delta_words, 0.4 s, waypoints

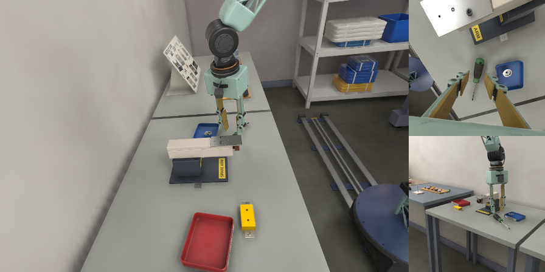R 54 489 724, 7 99 13, -85 -1 53, 50. Camera 570, -7 58 81, 99 11 0

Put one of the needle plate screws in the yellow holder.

R left 14 up 83 near 45 tipnear 2 ccw 8 tipleft 1 close 31
